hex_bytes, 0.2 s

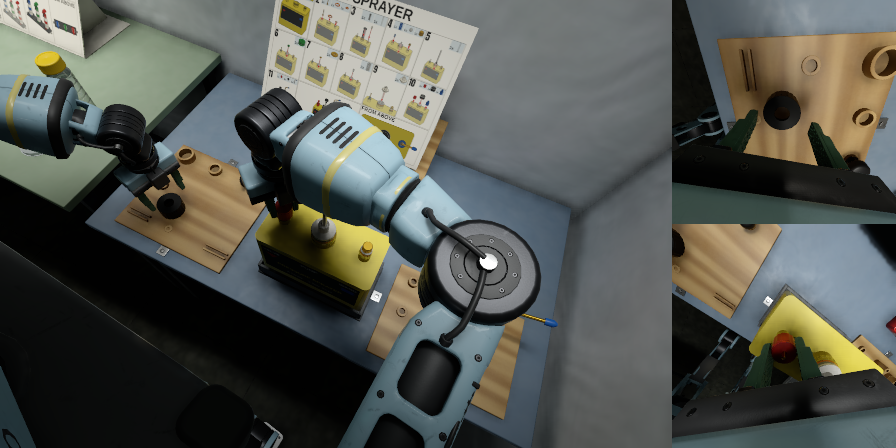R -64 553 327, 0 100 -1, 91 0 42, 31. L -356 704 440, 0 100 -1, 65 1 76, 71. Base. Camera 769, 5 88 47, 100 -6 0

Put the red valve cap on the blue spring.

7FE7F67F8800800800FFF8008008008008008005B6800800800
